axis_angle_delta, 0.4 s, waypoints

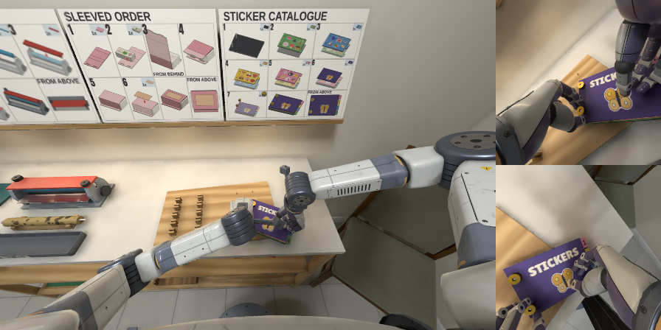R 393 -123 50, -7 56 -82, 11 -82 -57, 13, tips 15 33 124, 24 61 125, 6 61 126, -10 40 66, -21 39 59. L 418 -12 46, 5 0 -100, -100 7 -5, 16, tips 15 -31 125, 24 -61 126, 7 -63 126, -10 -40 66, -21 -39 59. Base. Head -3 45. Camera 129 -3 622, 70 -3 -71, -4 -100 0

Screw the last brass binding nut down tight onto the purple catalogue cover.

right position: 0.0 0.0 -0.6; rotation: 0.92 0.40 -0.04 0.8; gripper: 2.0; thumb: 0.0 0.0 0.0; index: 0.1 0.4 0.1; middle: 0.1 1.1 0.3; ring: 0.0 0.0 0.0; little: 0.0 0.0 -0.1
left position: 0.0 0.0 -0.2; rotation: 0.01 0.02 -1.00 20.0; gripper: 0.0; thumb: 0.2 -1.8 -0.7; index: -0.3 1.0 -0.4; middle: -0.1 0.9 -0.4; ring: 0.0 0.0 -0.4; little: 0.1 0.0 -0.3
base: 0.0 0.0 0.0
